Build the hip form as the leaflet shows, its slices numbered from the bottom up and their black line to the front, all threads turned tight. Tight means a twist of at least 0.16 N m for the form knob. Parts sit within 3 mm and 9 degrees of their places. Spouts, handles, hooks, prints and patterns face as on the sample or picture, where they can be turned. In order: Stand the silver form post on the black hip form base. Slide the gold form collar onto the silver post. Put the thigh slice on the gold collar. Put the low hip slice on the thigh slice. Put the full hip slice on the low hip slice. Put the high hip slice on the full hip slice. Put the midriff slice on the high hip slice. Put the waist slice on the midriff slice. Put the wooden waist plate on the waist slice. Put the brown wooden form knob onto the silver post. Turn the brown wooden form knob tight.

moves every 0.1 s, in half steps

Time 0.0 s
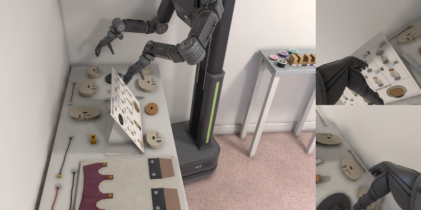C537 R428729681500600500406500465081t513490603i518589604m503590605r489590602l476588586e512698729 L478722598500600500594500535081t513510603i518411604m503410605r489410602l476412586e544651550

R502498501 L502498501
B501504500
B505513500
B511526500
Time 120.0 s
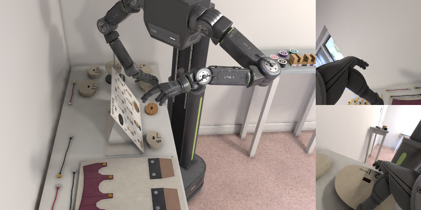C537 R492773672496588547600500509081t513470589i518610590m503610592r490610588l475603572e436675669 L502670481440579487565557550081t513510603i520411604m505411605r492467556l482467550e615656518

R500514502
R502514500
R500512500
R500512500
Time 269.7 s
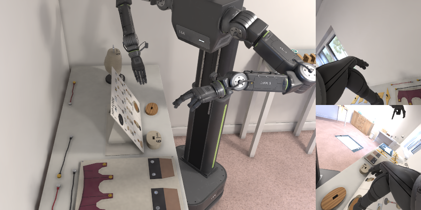C537 R489720601517598505523501403081t513489603i518589604m503590606r489591602l477588586e461626673 L530665467440579489567557547081t513510603i520411604m505411605r492467556l482467550e645651500

R517538444500546504500
R516540439500550504500
R516542437500554504500
R514542439500554504500
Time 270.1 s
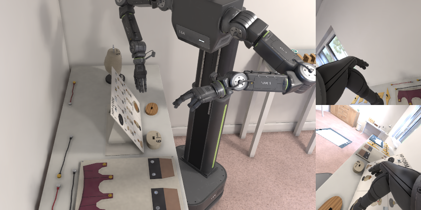C537 R492727592517599501496502400081t513489603i518589604m503590606r489591602l477588586e464641672 L530665467440579489567557547081t513510603i520411604m505411605r492467556l482467550e645651500

R516542439501552506500
R515544441501552506500
R517544442501552504500
R519544442501552504500
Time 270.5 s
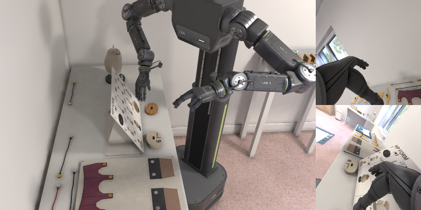C537 R495735581514599497467502406081t513489603i518589604m503590606r489591602l477588586e473660669 L530665467440579489567557547081t513510603i520411604m505411605r492467556l482467550e645651500

R519544442501550504500
R519544442503550504500
R519544442504550502500
R519542442502550502500
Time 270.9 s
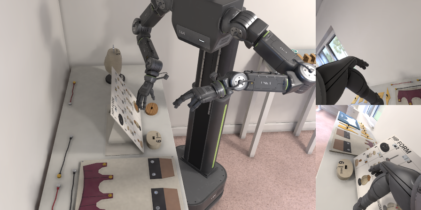C537 R498742571511599495441502419081t513489603i518589604m503590606r489591602l477588586e487677663 L530665467440579489567557547081t513510603i520411604m505411605r492467556l482467550e645651500

R519542442501550504500
R521544442501550504500
R519544442503550504500e591560421
R520544440501550504500e585552416
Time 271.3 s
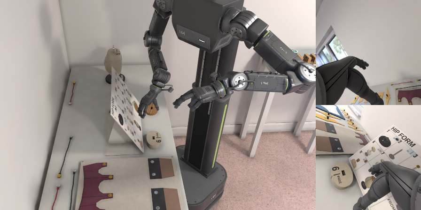C537 R500750561508599493420502440081t513489603i518589604m503590606r489591602l477588586e503689652 L531665467440579489567557547081t513510603i520411604m505411605r492467556l482467550e645651500

R520542440501550504500e580542409
R519542442502550502500
R517542442502550502500
R517544442502548502500
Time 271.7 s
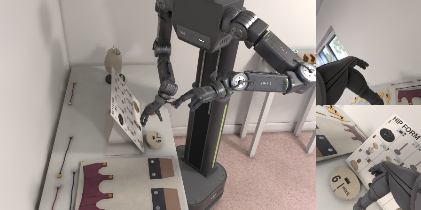C537 R503757551504600493406501466081t513489603i518589604m503590606r489591602l477588586e516695636 L531665467440579489567557547081t513510603i520411604m505411605r492467556l482467550e645651500

R517546444502546502500
R516546456502538502500
R512550471502526502500
R506542487500514502500
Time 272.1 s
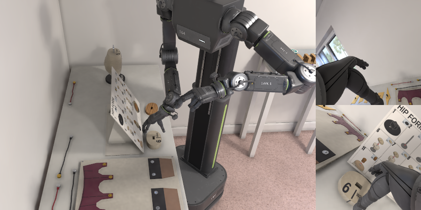C537 R506765543501600494401500488081t513489603i518589604m503590606r489591602l477588586e524697621 L531665467440579489567557547081t513510603i520411604m505411605r492467556l482467550e645651500

R502528496
hold
hold
hold
